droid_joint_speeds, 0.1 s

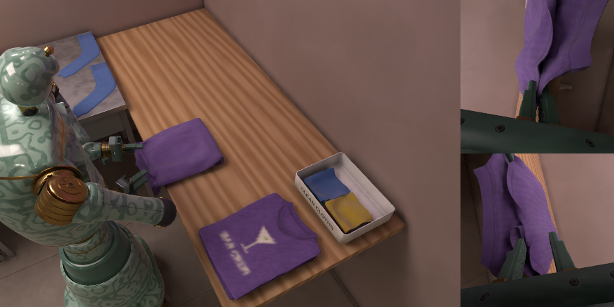R joints 55 6 -138 110 2 -132 78, 290 34 842, 88 44 -16, 19 -3 98, 35. L joints 9 57 -79 108 -75 -69 60, 330 214 808, 93 -34 -10, -10 3 -99, 6. Torso joints 341. Base. Camera 217 -895 1984, 28 58 -77, 88 -47 -3

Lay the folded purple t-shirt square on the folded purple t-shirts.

[0.02, 0.02, -0.17, 0.07, -0.06, -0.10, -0.22, 0.63, 0.00, -0.01, 0.00, -0.02, -0.01, 0.00, 0.02, 0.97, 0.004, 0.000, 0.000, 0.00]
